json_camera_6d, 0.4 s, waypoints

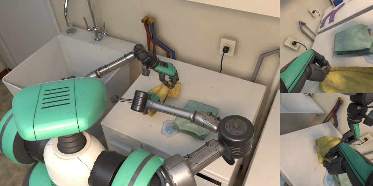R 28 80 1161, 10 67 74, 22 -74 64, 0, tips 16 48 121, 19 60 126, 4 55 124, -12 53 122, -28 55 109. L 131 -32 1260, 13 69 71, -99 8 10, 0, tips 15 -48 121, 21 -56 125, 3 -57 124, -12 -53 121, -27 -55 109. Base. Camera 1831, -9 -69 -71
{"right": {"position": [0.028, 0.080, 1.161], "rotation": [-0.970, -0.097, 0.221, 0.219, -0.739, 0.637], "gripper": 0.000, "thumb": [0.016, 0.048, 0.121], "index": [0.019, 0.060, 0.126], "middle": [0.004, 0.055, 0.124], "ring": [-0.012, 0.053, 0.122], "little": [-0.028, 0.055, 0.109]}, "left": {"position": [0.131, -0.032, 1.260], "rotation": [-0.006, 0.719, -0.695, -0.992, 0.085, 0.097], "gripper": 0.000, "thumb": [0.015, -0.048, 0.121], "index": [0.021, -0.056, 0.125], "middle": [0.003, -0.057, 0.124], "ring": [-0.012, -0.053, 0.121], "little": [-0.027, -0.055, 0.109]}, "base": [0.000, 0.000, 0.000]}

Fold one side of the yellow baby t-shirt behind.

{"right": {"position": [0.012, 0.042, 1.125], "rotation": [-0.980, -0.063, 0.189, 0.168, -0.775, 0.609], "gripper": 0.000, "thumb": [0.019, 0.069, 0.109], "index": [0.020, 0.040, 0.117], "middle": [0.005, 0.049, 0.121], "ring": [-0.012, 0.053, 0.122], "little": [-0.027, 0.054, 0.109]}, "left": {"position": [0.101, -0.078, 1.232], "rotation": [0.035, 0.714, -0.699, -0.983, 0.152, 0.107], "gripper": 0.000, "thumb": [0.019, -0.069, 0.109], "index": [0.021, -0.042, 0.118], "middle": [0.004, -0.049, 0.121], "ring": [-0.012, -0.053, 0.121], "little": [-0.027, -0.055, 0.109]}, "base": [0.000, 0.000, 0.000]}
